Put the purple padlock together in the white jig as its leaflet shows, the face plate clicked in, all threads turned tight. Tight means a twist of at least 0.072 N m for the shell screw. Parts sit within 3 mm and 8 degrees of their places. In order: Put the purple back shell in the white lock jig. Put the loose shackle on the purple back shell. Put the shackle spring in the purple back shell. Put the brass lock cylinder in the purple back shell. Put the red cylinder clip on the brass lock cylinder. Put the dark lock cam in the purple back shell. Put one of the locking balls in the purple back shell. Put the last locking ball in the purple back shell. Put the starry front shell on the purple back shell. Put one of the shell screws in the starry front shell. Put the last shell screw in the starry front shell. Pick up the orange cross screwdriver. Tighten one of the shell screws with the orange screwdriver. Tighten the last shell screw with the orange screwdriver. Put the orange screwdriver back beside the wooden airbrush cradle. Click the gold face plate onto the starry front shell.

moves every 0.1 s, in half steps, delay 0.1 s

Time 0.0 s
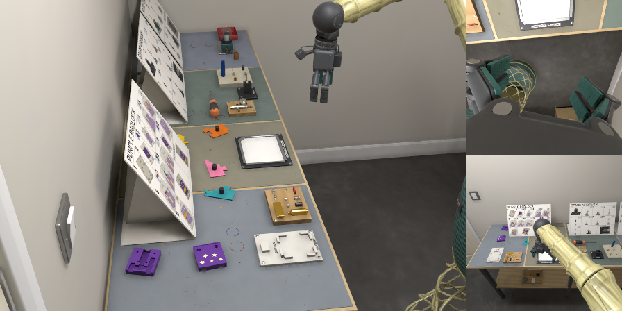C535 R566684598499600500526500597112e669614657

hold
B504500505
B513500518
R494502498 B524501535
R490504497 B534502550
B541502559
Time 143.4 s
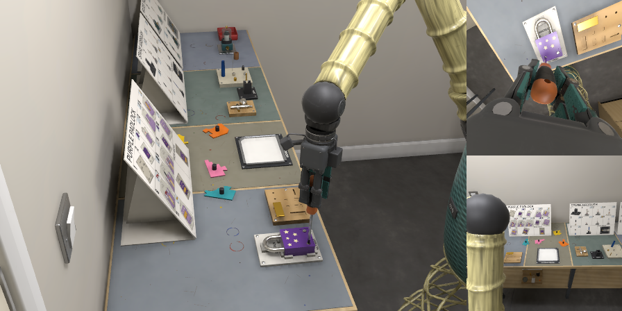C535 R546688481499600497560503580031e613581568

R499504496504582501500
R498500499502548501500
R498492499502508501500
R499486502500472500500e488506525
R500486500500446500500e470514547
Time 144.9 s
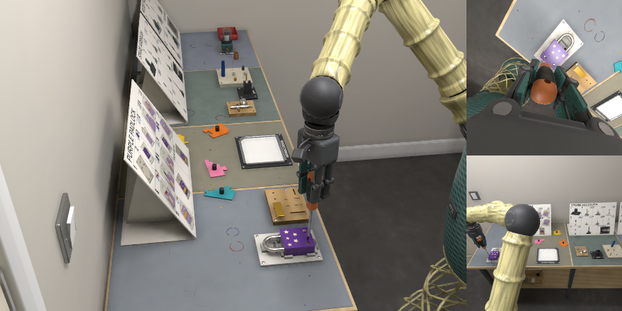C535 R546685482501600498439502579030e594599588

R501498498500384500500e449564528
R499498497500386500500
R499500497500388500500e459558516
R497500501498390499500
R497500501498390499500e464554514
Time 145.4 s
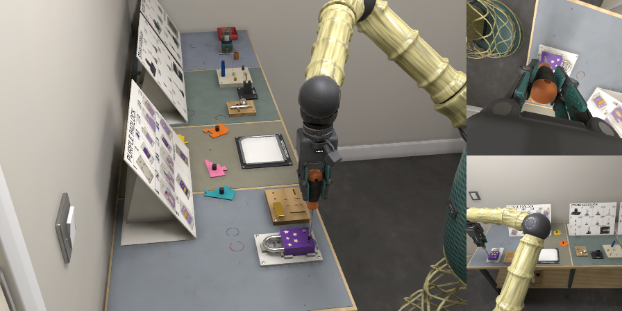C535 R545684482502600500401502483030e581615595

R503498499499390502500e465552510
R503498499499392502500
R501498498500392500500e472548503
R499498497500390500500
R499500496500390500500e475548500
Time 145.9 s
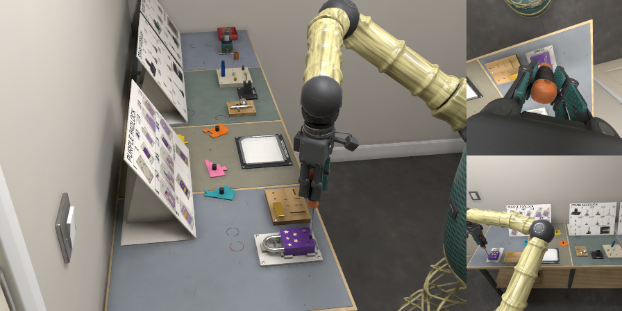C535 R545684482500600501465501406030e572629598

R503498497500396500500
R501500498500408500500e479540500
R503498499500430500500
R501500498500462500500
hold
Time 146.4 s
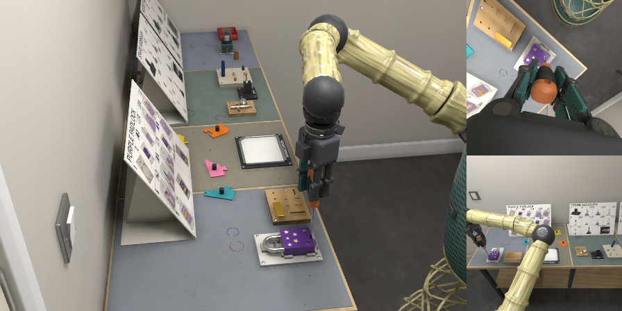C535 R545684482499600501553502415031e566640598

hold
hold
R497504497
R496510494499500502500
R496514494e494512498
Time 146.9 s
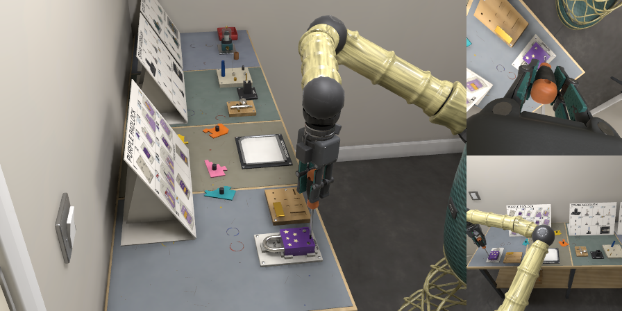C535 R544685481499600501555502416031e566641598

R499514497
R500514500
R500512500
R500508500
hold
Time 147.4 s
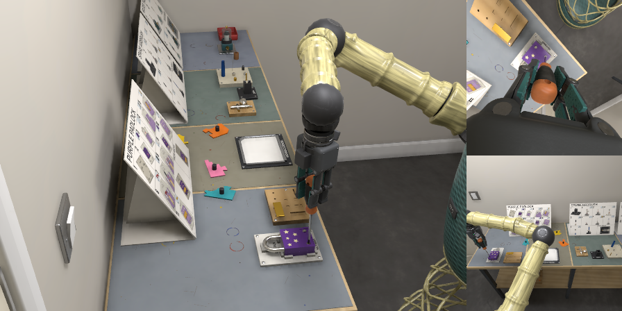C535 R544688481498600501555502416030e565642598

hold
R500506500500528500500
R500506500500558500500e508484502
R501506503500582500500
R499504502501598498500e519462500
R499504504501606498500e521460499
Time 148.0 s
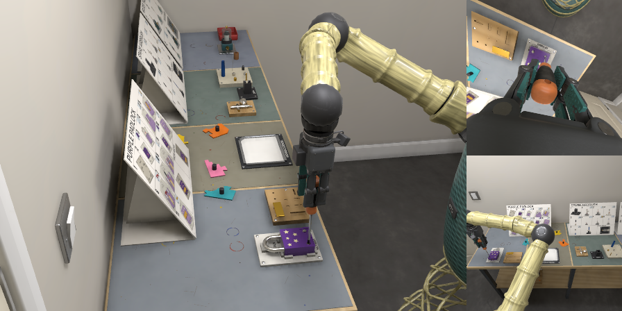C535 R544688481499600501511501401030e567638598

R499504504501608498500e522456497
R504504501502608501500e525454495
R506504502502608501500
R502504501503608499500e530450491
R502504501503608499500e529452488
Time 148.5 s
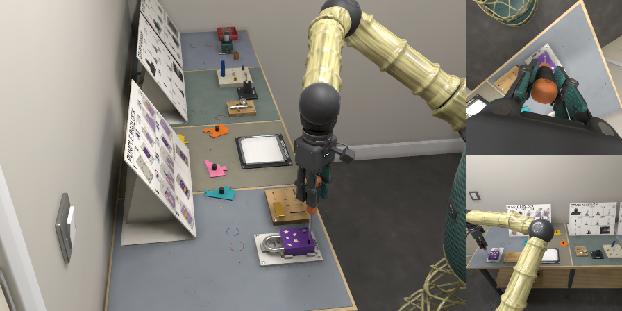C535 R545688482501600500415501447030e576623597

R504504501503608499500
R504504501503608499500e535446484
R506504500503608499500
R503504497503608497500e537446476
R503504497503608497500
